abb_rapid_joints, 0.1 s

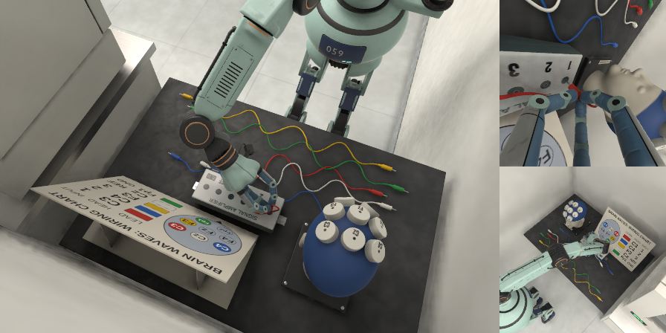R joints 18 65 56 58 71 -124, 659 -21 98, 20 75 -63, 14 62 77, 6, tips 0 -18 146, 8 0 144, -7 0 144. Torso joints 287. Base. Camera 897 37 839, -39 -17 -91, -39 92 -1
MoveAbsJ [18.1,64.6,55.7,57.5,70.8,-123.9], vmax, fine, tool0;
g_MoveTo 5.8;
Set_thumb [0.0,-17.6,146.4];
Set_index [7.9,0.0,143.9];
Set_middle [-7.2,0.4,143.7];
Set_torso [286.6];
Set_base [0.0,0.0,0.0];

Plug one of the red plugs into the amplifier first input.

MoveAbsJ [18.1,65.1,55.5,57.7,70.6,-124.2], vmax, fine, tool0;
g_MoveTo 3.6;
Set_index [-5.7,-1.2,137.0];
Set_middle [5.6,-1.6,136.8];
Set_base [-0.1,-0.1,0.0];
